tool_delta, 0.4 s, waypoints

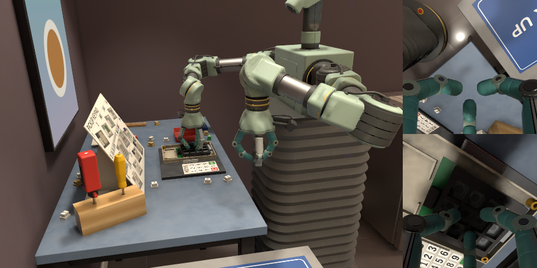R -51 542 1301, -1 100 0, 99 1 16, 32, tips 0 -23 145, 22 12 145, -21 12 146. L 132 398 833, 0 100 0, -1 0 -100, 22, tips 0 19 132, 16 -10 133, -16 -10 132. Base. Camera 1446, -1 35 94, 100 4 0

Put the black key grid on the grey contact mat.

R500500505499501499485t500502498i495497497m506497497 L500500500500500500499t500500500i500500500m500500500 B500500500
